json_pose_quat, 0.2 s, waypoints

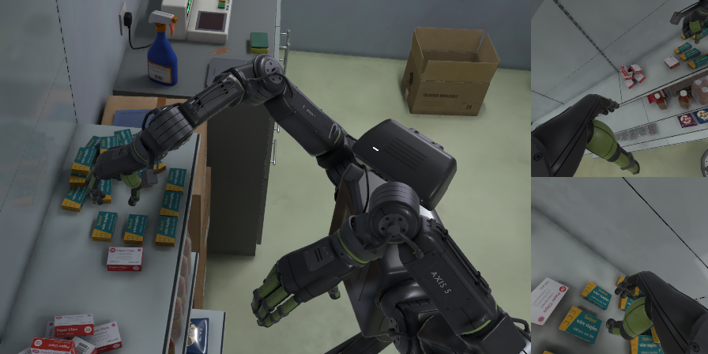R 581 -119 1304, 3 -3 -100, 95 -29 4, 47, tips 15 16 124, 24 77 125, 7 78 126, -10 41 64, -21 39 58. L 328 275 1469, 0 0 -100, -100 0 0, 96, tips 15 12 123, 21 -106 124, 4 -106 125, -13 -107 122, -28 -104 102. Base. Camera 559 797 2302, -21 -67 -72, -97 22 8
{"right": {"position": [0.581, -0.119, 1.304], "rotation": [0.020, 0.804, 0.594, 0.005], "gripper": 0.047, "thumb": [0.015, 0.016, 0.124], "index": [0.024, 0.077, 0.125], "middle": [0.007, 0.078, 0.126], "ring": [-0.010, 0.041, 0.064], "little": [-0.021, 0.039, 0.058]}, "left": {"position": [0.328, 0.275, 1.469], "rotation": [0.002, 0.707, -0.707, 0.001], "gripper": 0.096, "thumb": [0.015, 0.012, 0.123], "index": [0.021, -0.106, 0.124], "middle": [0.004, -0.106, 0.125], "ring": [-0.013, -0.107, 0.122], "little": [-0.028, -0.104, 0.102]}, "base": [0.000, 0.000, 0.000]}

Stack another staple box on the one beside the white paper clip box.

{"right": {"position": [0.602, -0.167, 1.312], "rotation": [0.023, 0.804, 0.594, 0.012], "index": [0.024, 0.078, 0.125], "ring": [-0.010, 0.041, 0.065], "little": [-0.021, 0.039, 0.060]}}
